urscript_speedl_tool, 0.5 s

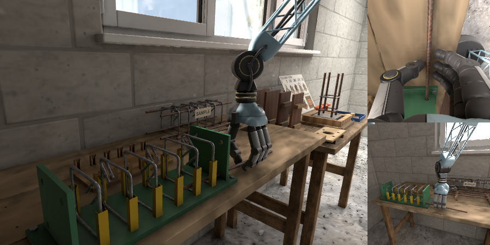R 192 300 719, 4 100 -6, 71 -8 -70, 20, tips 0 -23 176, 30 21 178, 0 21 178, -30 20 178. Camera 318, 0 25 97, 100 -2 0

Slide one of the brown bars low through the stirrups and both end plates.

speedl(in_tool([0.023, -0.001, 0.002, 0.03, 0.02, 0.00]), a=5)
rq_move(222)
set_thumb([0.000, 0.000, 0.000])
set_index([0.000, 0.000, 0.000])
set_middle([0.000, 0.000, 0.000])
set_ring([0.000, 0.000, 0.000])
